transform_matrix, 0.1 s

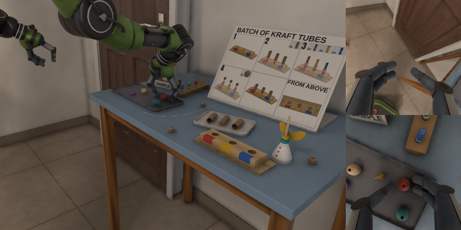R 644 -229 825, 25 5 -97, 19 -98 0, 38, tips 0 -28 145, 12 27 147, -12 27 147. L 542 284 909, 57 10 -81, 51 -82 25, 30, tips 0 24 146, 12 -23 146, -12 -23 147. Base. Camera -231 -778 1185, 79 46 -39, 51 -86 2
right matrix: 0.948 0.193 0.254 0.644 0.186 -0.981 0.050 -0.229 0.259 0.000 -0.966 0.825; gripper: 0.038; thumb: 0.000 -0.028 0.145; index: 0.012 0.027 0.147; middle: -0.012 0.027 0.147
left matrix: 0.644 0.509 0.572 0.542 0.558 -0.823 0.105 0.284 0.524 0.252 -0.814 0.909; gripper: 0.030; thumb: 0.000 0.024 0.146; index: 0.012 -0.023 0.146; middle: -0.012 -0.023 0.147
base: 0.000 0.000 0.000

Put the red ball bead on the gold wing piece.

right gripper: 0.032; thumb: 0.000 -0.023 0.145; index: 0.012 0.022 0.147; middle: -0.012 0.022 0.147
left matrix: 0.644 0.509 0.571 0.542 0.558 -0.823 0.104 0.284 0.523 0.252 -0.814 0.909; middle: -0.012 -0.023 0.146
